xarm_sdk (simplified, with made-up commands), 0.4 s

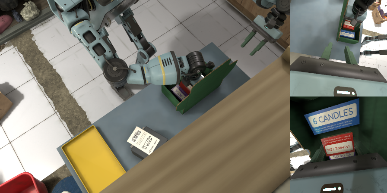R 576 -50 819, 0 -1 -100, 100 -10 0, 83. L 674 164 1003, -9 -63 -77, -99 12 2, 39. Base. Camera 862 -525 1914, -33 25 -91, 69 72 -6
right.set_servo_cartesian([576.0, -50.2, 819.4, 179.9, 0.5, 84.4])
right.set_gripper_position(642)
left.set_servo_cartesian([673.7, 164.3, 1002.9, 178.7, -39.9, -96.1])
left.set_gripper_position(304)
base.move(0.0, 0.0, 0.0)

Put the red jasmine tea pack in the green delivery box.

right.set_servo_cartesian([575.4, -53.0, 803.4, 180.1, 0.3, 84.3])
right.set_gripper_position(758)
left.set_servo_cartesian([674.6, 163.7, 1002.6, 178.6, -39.8, -96.1])
base.move(0.0, -0.2, 0.0)
